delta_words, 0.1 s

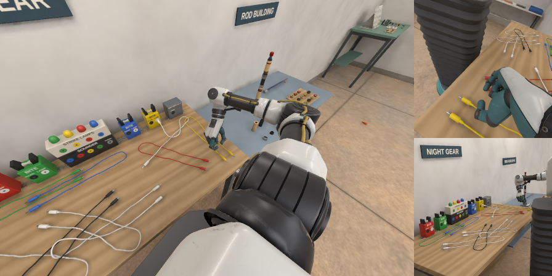R 68 552 417, 29 92 -26, -66 0 -75, 11, tips 17 29 107, 17 66 108, 6 43 74, -10 40 66, -22 39 60. Base. Head -51 49. Camera 627, 1 76 65, 100 -1 0

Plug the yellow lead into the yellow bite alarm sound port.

R right 2 down 4 near 1 tipaway 0 open 1t500499500i500500500m500500500r500500500l500500499 B500500500
